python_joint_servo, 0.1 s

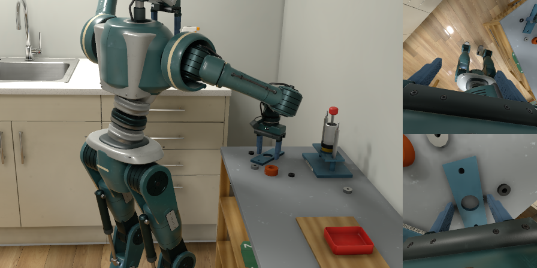R joints 61 45 -85 90 -111 75 43, 461 -238 839, -1 -1 -100, -8 100 -1, 68. L joints 131 41 -82 123 -45 100 -92, 260 126 1270, 0 0 -100, 0 -100 0, 110. Torso joints 472. Base. Camera -1093 -1340 1626, 68 64 -36, 69 -72 4
right.servo_j([1.063, 0.787, -1.491, 1.579, -1.940, 1.307, 0.748])
right.gripper.move(0.068)
left.servo_j([2.286, 0.720, -1.438, 2.139, -0.780, 1.750, -1.607])
left.gripper.move(0.110)
torso.move(0.472)
base.move(0.000, 0.000, 0.000)

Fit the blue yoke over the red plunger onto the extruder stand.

right.servo_j([1.056, 0.782, -1.493, 1.570, -1.946, 1.297, 0.747])
